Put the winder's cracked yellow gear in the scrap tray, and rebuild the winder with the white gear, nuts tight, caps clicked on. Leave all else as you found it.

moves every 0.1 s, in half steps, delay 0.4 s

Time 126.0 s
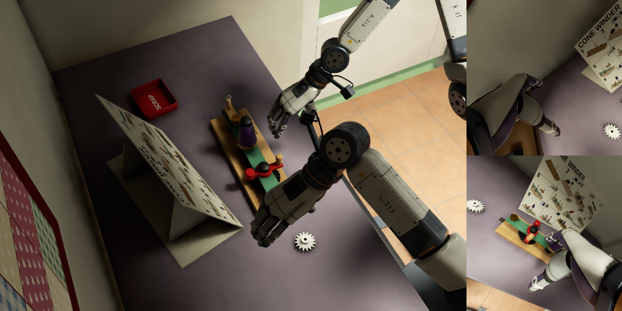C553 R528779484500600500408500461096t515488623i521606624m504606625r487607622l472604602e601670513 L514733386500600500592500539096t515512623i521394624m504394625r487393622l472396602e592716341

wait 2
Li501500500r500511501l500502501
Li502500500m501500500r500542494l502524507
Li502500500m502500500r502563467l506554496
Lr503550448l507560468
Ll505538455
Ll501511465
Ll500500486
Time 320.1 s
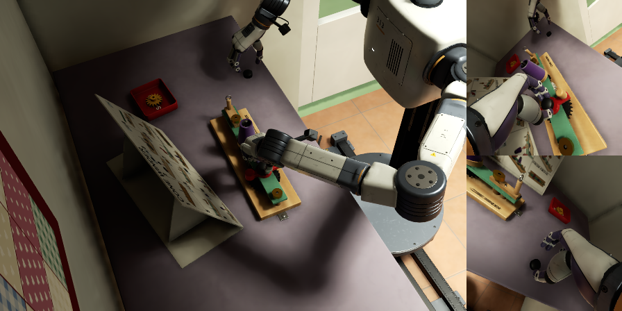C553 R496804570500600500408500461055t515512625i524582625m506581626r490540566l479540559e549741656 L506794465500600500539500408022t515474625i524438625m506436625r490457556l478458551e582735401

R499510498t500505500i500495500m500495500 L500502500t500490498i499505499m500503499
R497522497 L500506500t501500500i500501500m500501500
R499530496t500505500i500495500m500495500 Lt500502500i500498500m500498500
R499530498t500504500i500495500m500495500 Lt500504500i500496500m500496500
R500522500t500504500i500495500m500495500 L500496500t500504500i500492500m500494500r500501502l500501501
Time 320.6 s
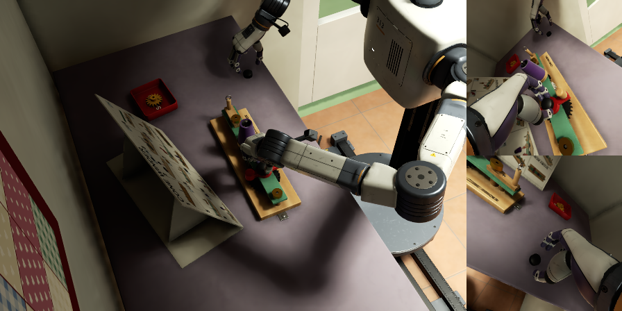C553 R496805570500600500408500461053t515513625i524580625m506580626r490540566l479540559e549741657 L506794465500600500539500408023t515475625i524438625m506436625r490457556l478458551e582735401

R500516500t500504500i500495500m500495500 L500490500t500503500i500493500m500495500r500500504l500500503
Rt500504500i500495500m500495500 L499480498t500499500r500501504l500501503
Rt500505500i500495500m500495500 L501476496i500499500r500503504l501502506
R500500500t500505500i500495500m500495500 L501480496r500503504
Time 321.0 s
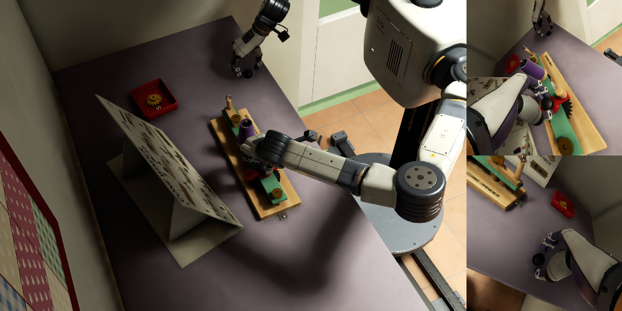C553 R495811570500600500408500461040t515519625i524573625m506573625r490540566l479540559e547740656 L506794465500600500539500408031t515479625i524433626m506432625r490457556l478458551e582735401

Rt500505500i500495500m500495500 L499486498r500501505l500500503
Rt499505500i500495500m500495500 L500494500l500500502
Rt499501500i500499500m500499500 Lr500500502
Rt500508498i499497499m500497498r500500499 Lr500500501
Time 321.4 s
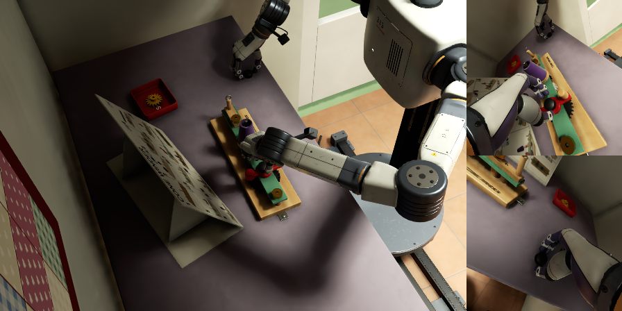C553 R495812570500600500408500461030t515523625i524568625m506568626r490540566l479540559e546740655 L506791464500600500539500408034t515478625i524429626m506429625r490459561l478460556e583733400

Rt501515496i499494498m500494497r500500497l500500498
Rt502519494i499492497m500492496
Rt502517495m500492497r500500497l501500497
R500496500t502517495i498491497m500491497r500500497
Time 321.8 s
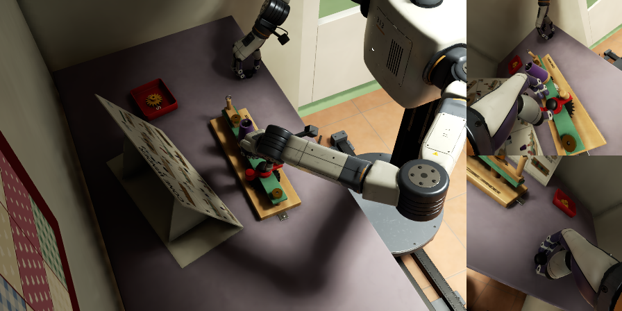C553 R495812570500600500408500461025t515525625i524565626m506565626r490540566l479540559e546740655 L506789464500600500539500408034t515478625i524429626m506429625r490460565l478461559e583733400

R500490500l501500498
R500484500r500500497l500500498
R500480500
R500480500t501517495r500501497l500500498
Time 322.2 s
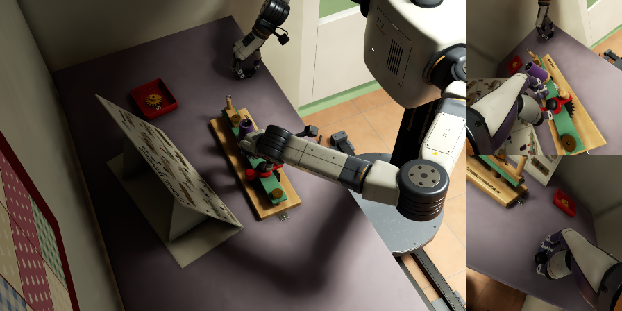C553 R495811570500600500408500461022t516527624i524565625m506564625r490540562l479540556e546740655 L506789464500600500539500408034t515478625i524429626m506429625r490460566l478461559e583733400

R500484500
R500492500i499491498r500501498l500501498
hold
hold
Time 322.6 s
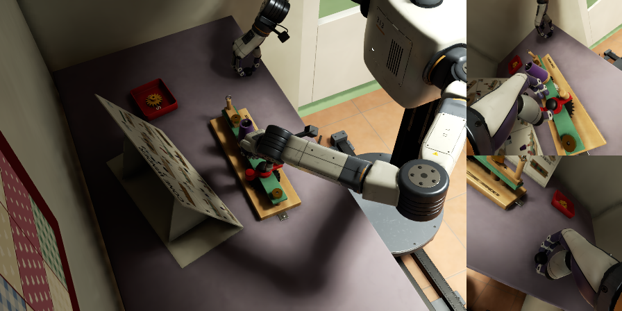C553 R495808570500600500408500461022t516527624i524565625m506564625r490540559l479540554e548741656 L506789464500600500539500408034t515478625i524429626m506429625r490460566l478461559e583733400

Rr500501499l500501499 Lt500494500i500506500m500505500
hold
Lt500494500i500507500m500505500
Rr499501499 Lt500494500i500507500m500505500
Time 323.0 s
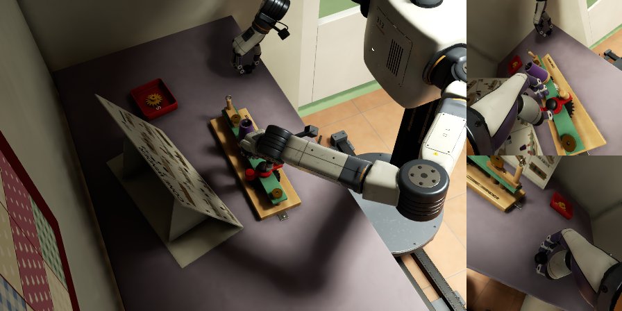C553 R495807570500600500408500461022t516527624i524565625m506564625r490541557l478541552e548741656 L506789464500600500539500408034t515478625i524429626m506429625r490460566l478461559e583733400

Lt500495500i500507500m500505500
Lt500495500i500507500m500505500
Lt500495500i500507500m500505500
Lt500495500i500507500m500505500
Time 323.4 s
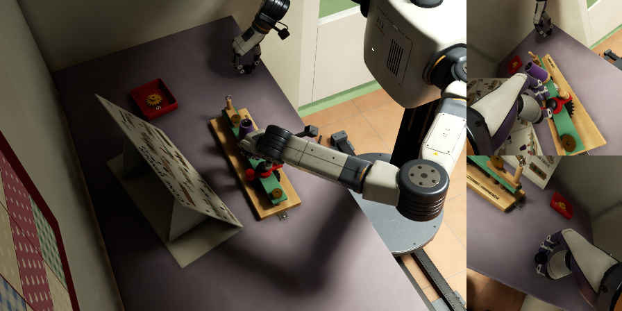C553 R495807570500600500408500461022t516527624i524565625m506564625r490542556l478541551e548741656 L506789464500600500539500408021t515472625i524436626m506435625r490460566l478461559e583733400

Lt500494499i500506499m500505500
Lt500494500m500505500
Lt500495500m500505500
Lm500502500
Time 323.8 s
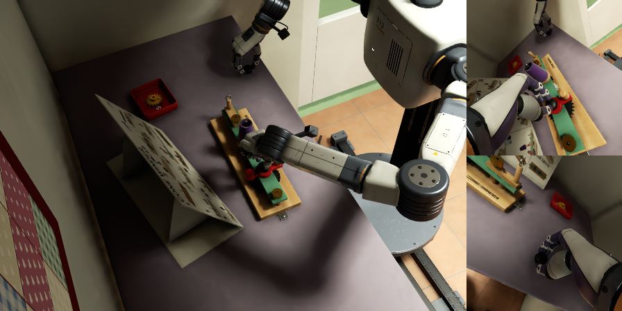C553 R495807570500600500408500461022t516527624i524565625m506564625r490542556l478542551e548741656 L506789464500600500539500408007t515465625i524445626m506441625r490460566l478461559e583733400

Lt500495498i499503499m500503499
Lt501489496i498506498m500505497r500500498l501500498
L500504500t502484493i497509497m500508496r500500497
L500508500t501492497i498505498m500503498r500500497l501499497
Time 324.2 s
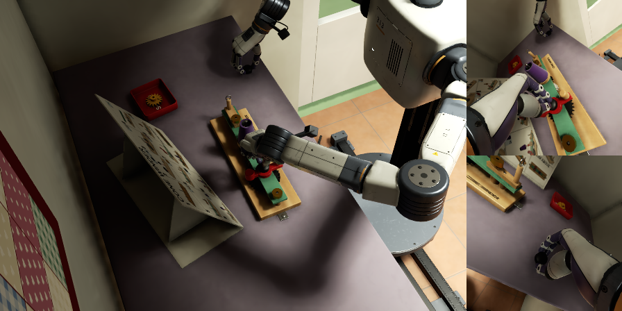C553 R495807570500600500408500461022t516527624i524565625m506564625r490542556l478542551e548741656 L506789464500600500539500408000t515459625i524449625m506447625r490460566l478461559e583733400

L500514500t500498499i499502499m499500500r500500497
L500516500m499500500r500500497l500500498
L500518500r500499498l500500498
L499526498t501491497i499504498m500503498
L499526498t502485494i498507497m500506497r500499498l500499498
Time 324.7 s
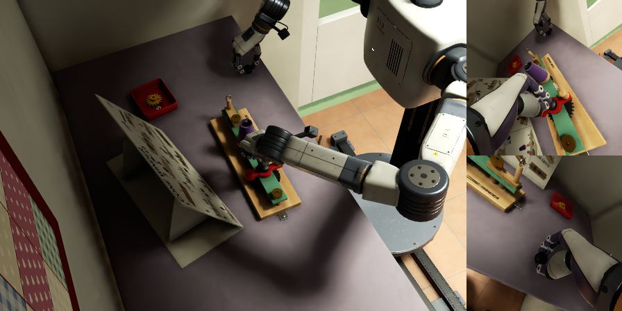C553 R495807570500600500408500461022t516527624i524565625m506564625r490542556l478542551e548741656 L506791464500600500539500408000t515457624i523450625m506449624r490460562l479460556e583734400

Lt502484494m500507497r500499498
Li498508497m500506497r500499497l500499498
Ll500499498
L499526498
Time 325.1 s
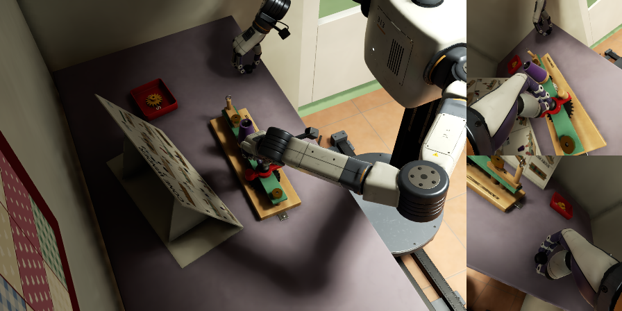C553 R496806570500600500408500461022t516527624i524565625m506564625r490542556l478542551e548740656 L506791464499600500539500408000t515457624i523450625m506450624r490459560l479459554e583734400

R497486490 L499516498t501488495i498504498m499502498
R496458478 L499498498t500504499i501491501m500489501r499500503l501502502
R495436456 L503476495t500522501i501477501m501476502r500501504l501503504e506482498
R497428430 L510452486500496500500t500529502i502476501m500473502r500501508l500501504e517468493
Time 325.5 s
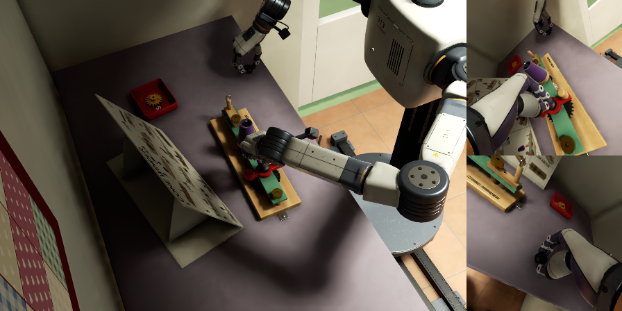C553 R496807570500600500408500461022t516527624i524565625m506564625r490542556l478542551e548741656 L506791464499600500540500408000t515457624i524451625m506451624r490458557l478458552e583734400

R500428412e399458443 L526442469501490502500t500523501i499479500r500501506l500501503
R501434406e396456427 L544448447501484502500
R501442399e399452414 L558456430500478500500r500500502l500500502
R498446398e407448407 L565464424500476500500r500500501l500500502
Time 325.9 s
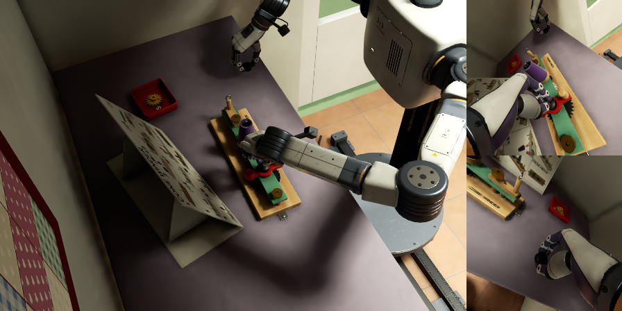C553 R495795561500600500408500461022t516527624i524565625m506564625r490542556l478542551e539737652 L507787463500600500540500408029t515474625i525432626m507429626r490459562l479461555e584731400

R498448398e418446395 L568472423500476500500t500501500
R500450396e428448392 L568476421499474498500l500500502
R499454394e440450391 L561482427501476498500
R498458392e451456385 L551488441502480499500
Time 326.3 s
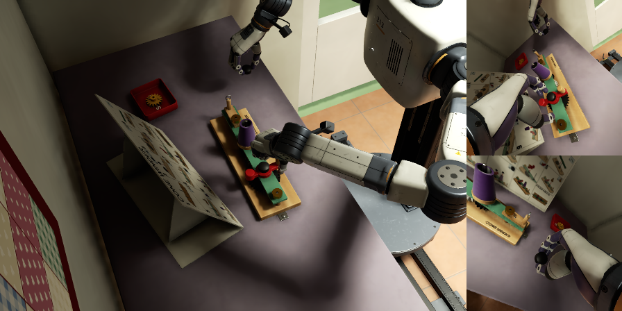C553 R495783541500600500408500461022t516527624i524565625m506564625r490542556l478542551e519727635 L518777450499600500553500415049t515485624i523421626m506421626r490460566l478461558e602727393

R498464392e461462384 L534494460500488500500l501500500
R498468392e470468386 L515498481
R497478392e477476390
R496494397e484486394
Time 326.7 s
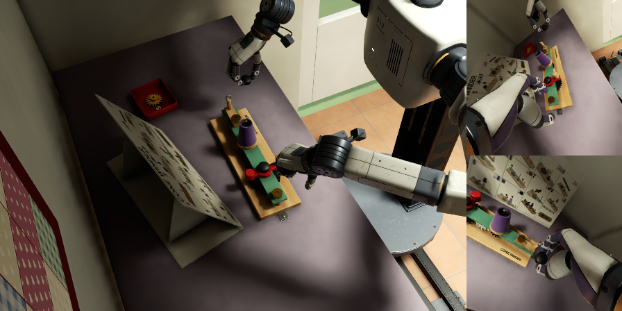C553 R495774522500600500408500461022t516527624i524565625m506564625r490542556l478542551e505717611 L529773436500600500565501424050t515486624i523421626m506421626r490460566l478461559e622728390

R498510417
R500524452
R501530481 L501498502
R499526498
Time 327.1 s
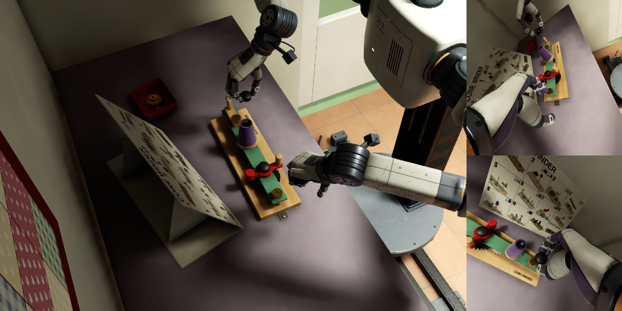C553 R495768496500600500408500461022t516527624i524565625m506564625r490542556l478542551e500711588 L532773433500600500568500427050t515486624i523421626m506421626r490460566l479461559e625729389

R498518501
R500512500
R502510499
R500510500
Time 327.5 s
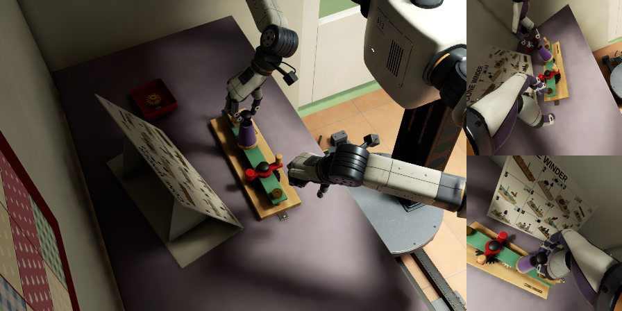C553 R495773489500600500408500461022t516527624i524565625m506564625r490542556l478542551e499714581 L533772433500600500568500427050t515486624i523421626m506421626r490460566l479461559e625729389

R501510502
hold
hold
hold
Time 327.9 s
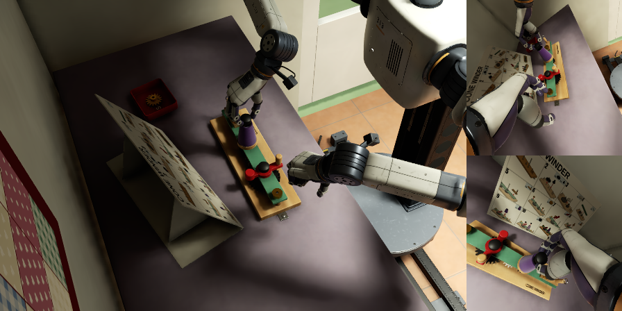C553 R495776489500600500408500461022t516527624i524564625m506564625r490542556l478542551e499715580 L533772433500600500568500427050t515486624i523421626m506421626r490460566l479461559e625729389

hold
hold
R500502500t501513497i499493498m500494498
R500504500t500504499i500497499m500498499
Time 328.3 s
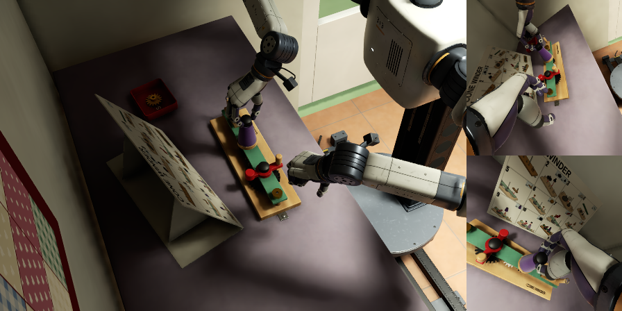C553 R495776490500600500408500461022t516527624i524565625m506564625r490542556l478542551e499716580 L532772433500600500568500427050t515486624i523421626m506421626r490460566l479461559e625729389

R500504500t500499500i500501500m500501500
Rt500497500i500503500m500503500
R500496500t500496500i500505500m500504500
R500490500
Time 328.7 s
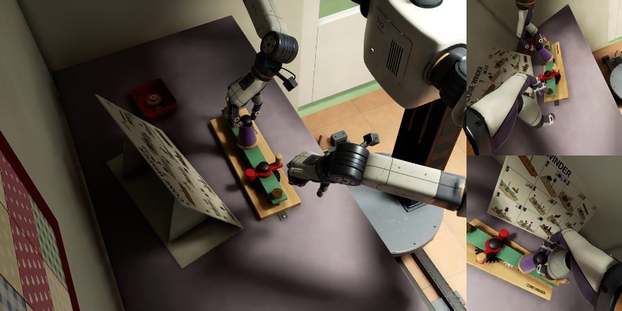C553 R495777490500600500408500461022t516527624i524565625m506564625r490542556l478542551e499716580 L533772433500600500568500427050t515486624i523421626m506421626r490460566l479461559e625729389

R499482498t500499500i500503500m500503500r500499501l500499501
R499476498i499501500m500502500r501497503
R500480500m500502500r500499506l501498505
R500488500r500499505l501499504
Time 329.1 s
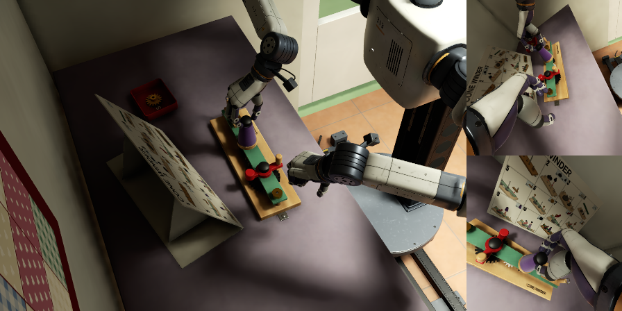C553 R495776490500600500408500461030t515523624i525569625m506568625r490542556l478542551e499716581 L533772433500600500568500427050t515486624i523421626m506421626r490460566l479461559e625729389

R500494500l501498504
Rr500500502l501499503
Rr500500502
Rr500500502
